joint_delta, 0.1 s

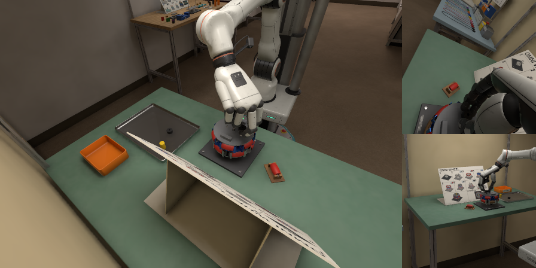R joints 4 10 88 13 79 -95, 622 88 130, -1 0 -100, 53 85 0, 13, tips 23 52 175, 34 86 177, 9 86 177, -15 61 79, -31 59 72. Torso joints 299. Camera 1068 231 555, -59 -40 -71, -52 85 -5

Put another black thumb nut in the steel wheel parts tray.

R512491486487513522487t498513495i499493498m500493497r500500500l501500500
